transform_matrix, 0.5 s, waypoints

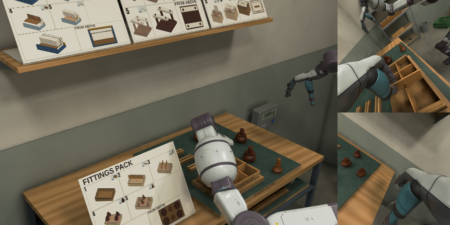R 725 -245 267, 0 0 -100, 100 0 0, 119, tips 21 -14 152, 30 130 154, 6 130 155. L 713 345 122, 6 -1 -100, -3 100 -1, 0, tips 21 -45 152, 29 -63 152, 6 -64 152. Base. Camera -192 1451 1026, 68 -60 -43, -65 -76 3
right matrix: 0.000 1.000 0.000 0.725 1.000 0.000 0.000 -0.245 0.000 0.000 -1.000 0.267; gripper: 0.119; thumb: 0.021 -0.014 0.152; index: 0.030 0.130 0.154; middle: 0.006 0.130 0.155
left matrix: -0.998 -0.033 0.060 0.713 -0.033 0.999 -0.013 0.345 -0.059 -0.015 -0.998 0.122; gripper: 0.000; thumb: 0.021 -0.045 0.152; index: 0.029 -0.063 0.152; middle: 0.006 -0.064 0.152
base: 0.000 0.000 0.000

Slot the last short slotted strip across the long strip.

left matrix: -0.999 -0.033 -0.020 0.719 -0.033 0.999 -0.014 0.345 0.020 -0.013 -1.000 0.098; thumb: 0.022 -0.070 0.143; index: 0.029 -0.050 0.146; middle: 0.007 -0.055 0.147
